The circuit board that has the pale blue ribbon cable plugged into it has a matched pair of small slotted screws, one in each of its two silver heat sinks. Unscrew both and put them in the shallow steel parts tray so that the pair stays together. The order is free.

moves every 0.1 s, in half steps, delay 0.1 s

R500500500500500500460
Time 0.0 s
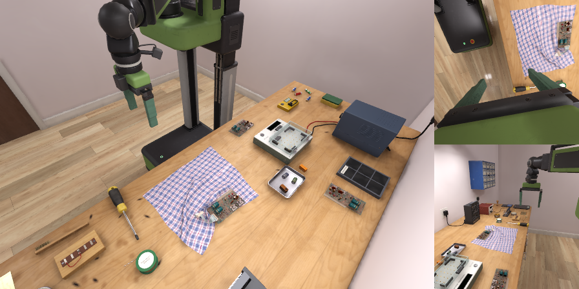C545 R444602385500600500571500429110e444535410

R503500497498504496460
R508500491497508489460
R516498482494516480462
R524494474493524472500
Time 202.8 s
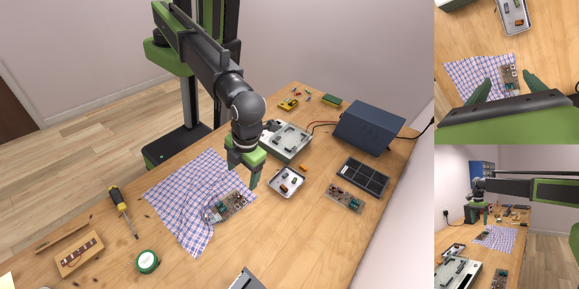C545 R522630349506600505563500423082e508564368

hold
hold
hold
hold
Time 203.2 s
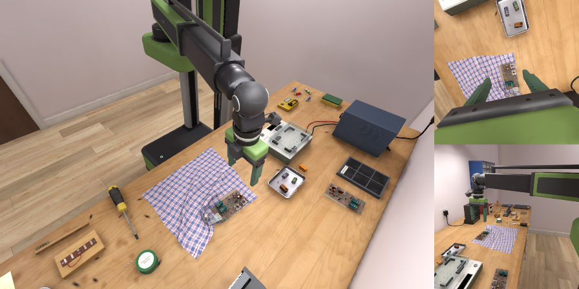C545 R522626349505600505563500423082e508559369

hold
hold
hold
hold
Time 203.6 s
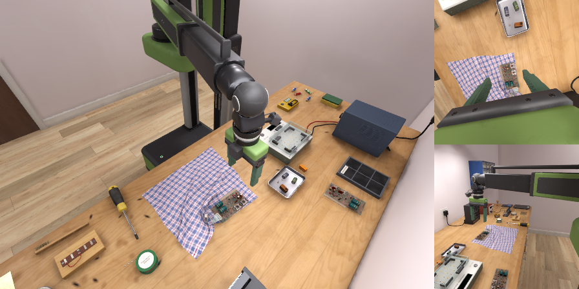C545 R522626349505600505563500423082e508559369

hold
hold
hold
hold
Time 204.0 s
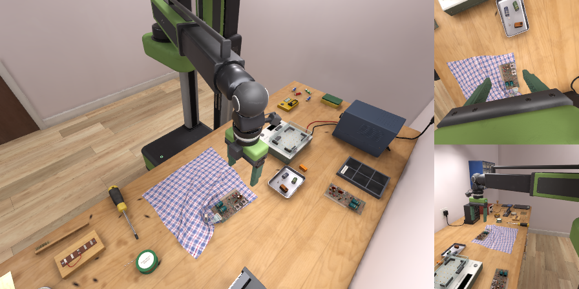C545 R522626349505600505563500423082e508559369

done
